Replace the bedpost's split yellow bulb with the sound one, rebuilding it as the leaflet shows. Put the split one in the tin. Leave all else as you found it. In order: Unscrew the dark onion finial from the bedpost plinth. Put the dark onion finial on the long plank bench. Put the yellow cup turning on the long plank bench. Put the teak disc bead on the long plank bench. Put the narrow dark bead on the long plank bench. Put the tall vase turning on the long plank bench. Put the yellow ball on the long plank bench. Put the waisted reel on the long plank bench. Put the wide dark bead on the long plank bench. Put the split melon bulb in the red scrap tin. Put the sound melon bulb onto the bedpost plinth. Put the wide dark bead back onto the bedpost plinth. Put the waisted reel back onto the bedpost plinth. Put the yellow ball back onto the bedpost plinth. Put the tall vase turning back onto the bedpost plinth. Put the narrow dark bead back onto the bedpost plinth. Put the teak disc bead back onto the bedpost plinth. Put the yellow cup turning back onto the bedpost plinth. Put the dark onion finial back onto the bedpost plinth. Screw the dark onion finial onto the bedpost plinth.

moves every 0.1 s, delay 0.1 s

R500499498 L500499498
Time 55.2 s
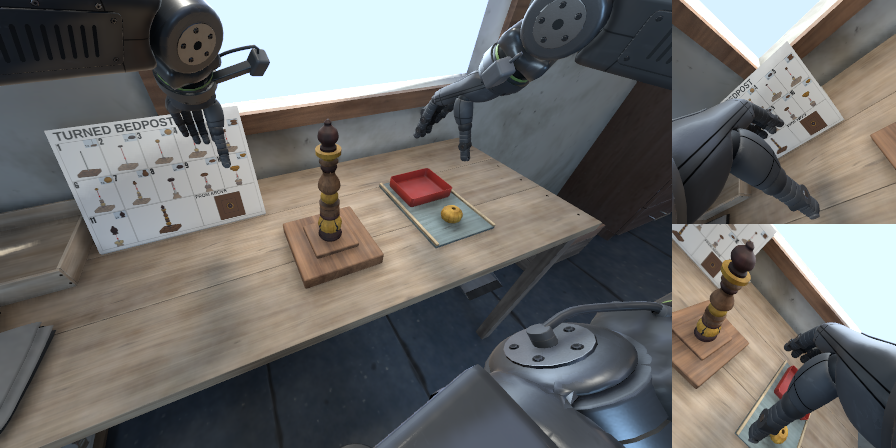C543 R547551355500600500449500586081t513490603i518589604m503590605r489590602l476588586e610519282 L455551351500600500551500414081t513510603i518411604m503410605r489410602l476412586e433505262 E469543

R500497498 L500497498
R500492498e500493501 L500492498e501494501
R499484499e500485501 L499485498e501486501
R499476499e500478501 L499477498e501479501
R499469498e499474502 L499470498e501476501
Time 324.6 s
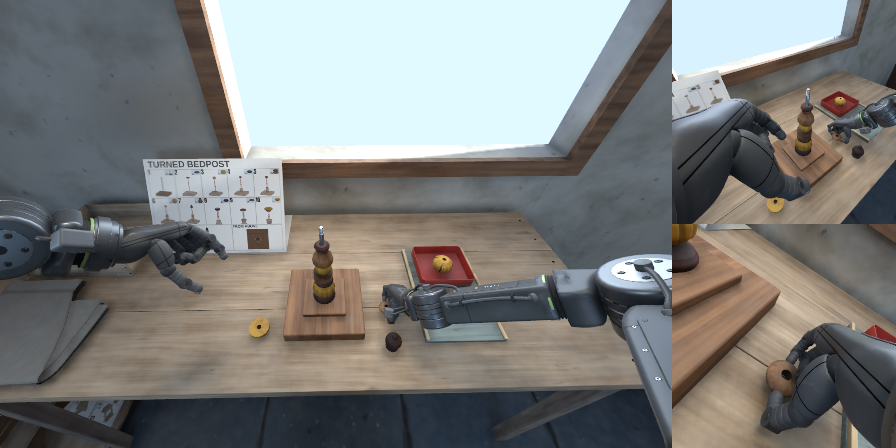C542 R537658344476597498495500600022t514515590i514562591m505537560r491534553l482533548e602570294 L455579314559579483472500404033t513492605i513429605m505464563r492467555l482468550e373554243 E500542

R496444500r500500501e509464499
R493437501e510463497
R488434502i500499500
R484434503
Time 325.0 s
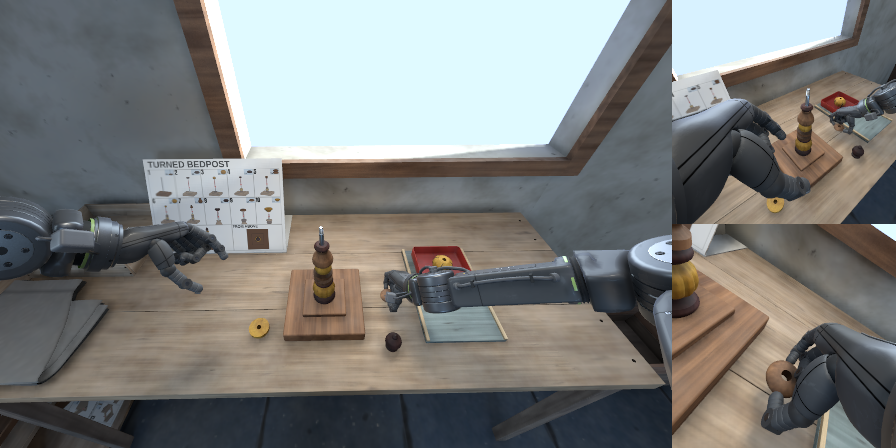C542 R535641345476597499495500600022t513515590i514562591m505537560r491534554l482533548e605558293 L455579314559579483472500404033t513492605i513429605m505464563r492467555l482468550e373554243 E500542

R481434504
R479434505500501500500e489459505
R477435505
R476435506
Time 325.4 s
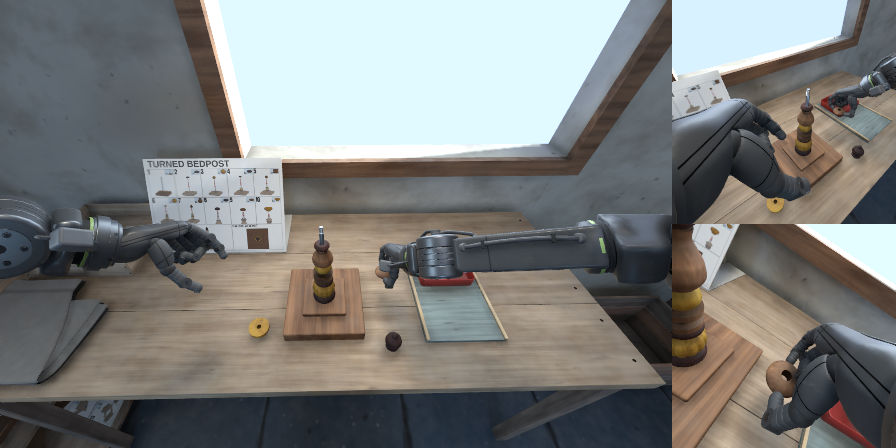C542 R529620347476597499495500600022t513515590i514562592m505537560r491534554l482533548e603545294 L455579314559579483472500404033t513492605i513429605m505464563r492467555l482468550e373554243 E500542

R474437505
R471439505e479465505
R466443504499500501500e474467507
R459450503e467470510
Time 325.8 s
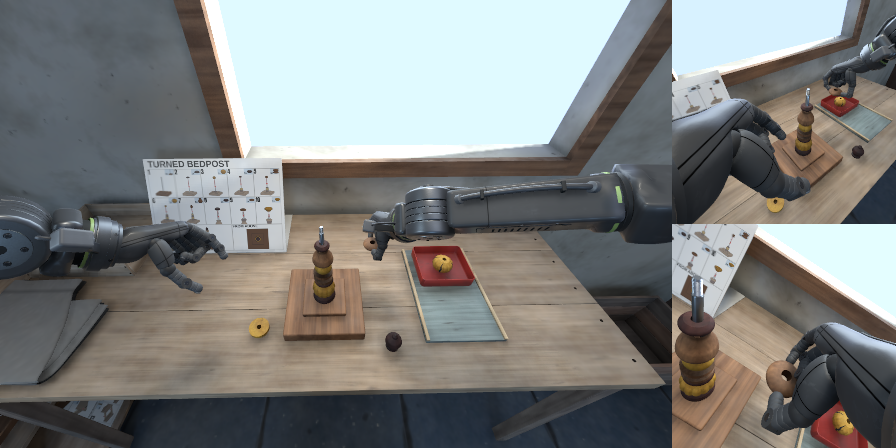C542 R520599349476597499496500600022t513515590i514562592m505537560r491534554l482533548e596533296 L455579314559579483472500404033t513492605i513429605m505464563r492467555l482468550e373554243 E500542

R458462501
R463476499
R474487499
R486494499
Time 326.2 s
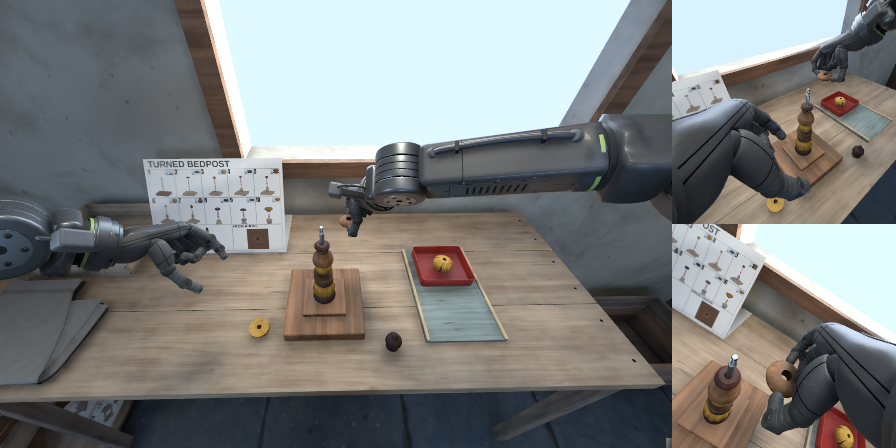C542 R506587350475597498496501600022t513515590i514562592m505537560r491534554l482533548e587527299 L455579314559579483472500404033t513492605i513429605m505464563r492467555l482468550e373554243 E500542

R495498499
hold
hold
hold
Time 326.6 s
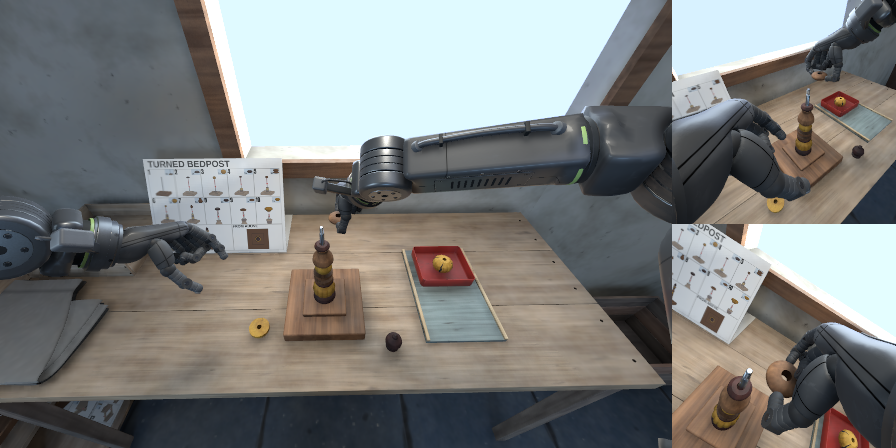C542 R504587350475597498496501600022t513515590i514562592m505537560r491534554l482533548e585527300 L455579314559579483472500404033t513492605i513429605m505464563r492467555l482468550e373554243 E500542

R493500498 L500504500t500504500i500497500
R485501498 L500509502500499500500t500509500i500491500
R479501498 L499519505500498501500t500514500i500486500
R479502497 L498528507500497501500t500513499i500487499
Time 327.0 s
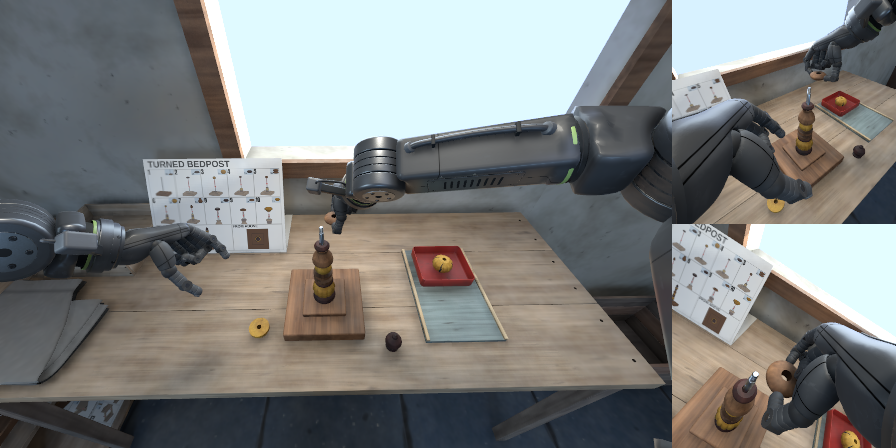C542 R499587350475597498496501600022t513515590i514562592m505537560r491534554l482533548e582527301 L455583316559579484473500404051t513504605i512417605m505464563r492467555l482468550e373554243 E500542

R484502498 L497537509500496501500
R490502498 L497542511500495501500
R496504498 L497545512500494501500
R499506499 L497546512501494502500
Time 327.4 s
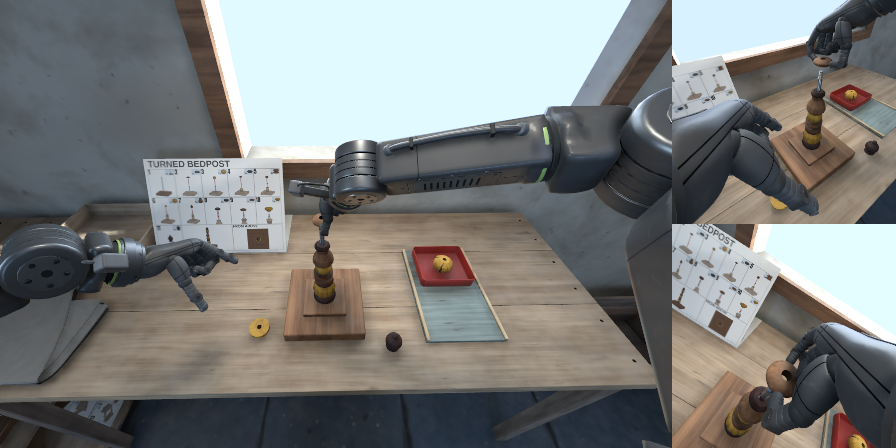C542 R496588349475597498496501600022t513515590i514562592m505537560r491534554l482533548e578528303 L454595319559579486478500402057t513509604i512414605m505464563r492467555l482468550e374556245 E500542

R501508499e497502502 L497546512501495502500
R501509499 L496547512501495502500
R501510499 L496547512500495502500
R501511498 L496547512500494502500
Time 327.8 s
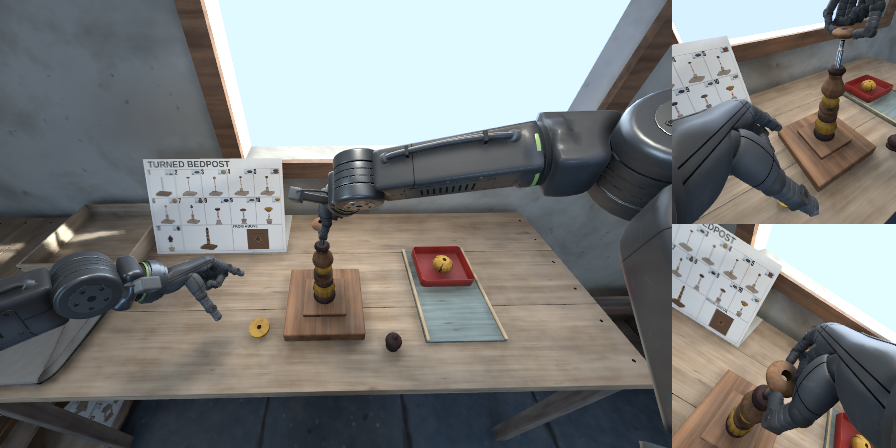C542 R496591350475597498496501600022t513515590i514562592m505537560r491534554l482533548e578529304 L452611324559580490484500401057t513509604i512414605m505464563r492467555l482468550e374559250 E500542

R501511499 L496546512500494501500
R501512499 L496546512501494501500
R501512499 L496546512501494502500
R501511499 L497547511501493502500
